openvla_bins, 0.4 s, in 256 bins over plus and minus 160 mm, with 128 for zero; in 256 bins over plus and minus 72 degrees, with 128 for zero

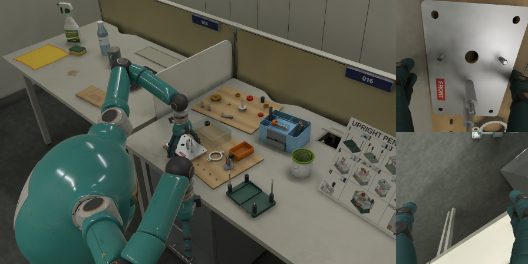R -30 285 1257, 7 80 59, -6 -59 81, 126, tips 0 -75 146, 12 74 147, -12 74 147. L -58 71 1893, 7 80 59, 78 -41 47, 126, tips 0 76 145, 12 -74 146, -12 -74 147. Base. Camera 1196, -7 -80 -59

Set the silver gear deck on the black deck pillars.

128 128 128 128 128 128 255 128 128 128 128 128 128 128 128 128 128 129 129 128 128 128 255 128 128 128 128 128 128 128 128 128 128 128 128
